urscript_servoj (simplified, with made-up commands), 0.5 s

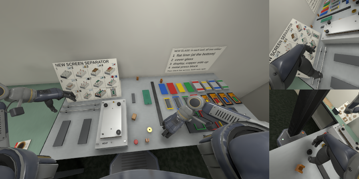R joints 89 77 -117 118 104 -73 -95, 222 -227 46, 0 0 -100, -50 87 1, 45, tips 15 17 125, 24 77 125, 7 76 126, -10 40 66, -21 39 59. L joints 85 54 -56 101 85 -99 -44, 393 359 173, 0 0 -100, -65 76 0, 86, tips 15 4 125, 23 -97 126, 7 -97 125, -10 -40 66, -22 -39 60. Torso joints 568. Base. Head -6 52. Camera 107 -7 623, 62 -6 -78, -10 -99 0
right: servoj([1.5565, 1.3394, -2.0402, 2.0652, 1.8083, -1.2823, -1.6596])
right: rq_move(136)
right: set_thumb([0.015, 0.017, 0.125])
right: set_index([0.024, 0.077, 0.125])
right: set_middle([0.007, 0.076, 0.126])
right: set_ring([-0.010, 0.040, 0.066])
right: set_little([-0.021, 0.039, 0.059])
left: servoj([1.4749, 0.9487, -0.9831, 1.7630, 1.4762, -1.7299, -0.7669])
left: rq_move(26)
left: set_thumb([0.015, 0.004, 0.125])
left: set_index([0.023, -0.097, 0.126])
left: set_middle([0.007, -0.097, 0.125])
left: set_ring([-0.010, -0.040, 0.066])
left: set_little([-0.022, -0.039, 0.060])
set_torso([0.568])
set_base([0.000, 0.000, 0.0000])
set_head([-0.1005, 0.9004])

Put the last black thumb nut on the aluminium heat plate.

right: servoj([1.5437, 1.2825, -2.1042, 2.0101, 1.7416, -1.2462, -1.6947])
right: rq_move(195)
right: set_thumb([0.015, 0.028, 0.125])
right: set_index([0.024, 0.067, 0.125])
right: set_middle([0.006, 0.065, 0.126])
left: rq_move(27)
left: set_ring([-0.010, -0.040, 0.067])
left: set_little([-0.021, -0.039, 0.060])
set_base([0.000, 0.000, -0.0002])
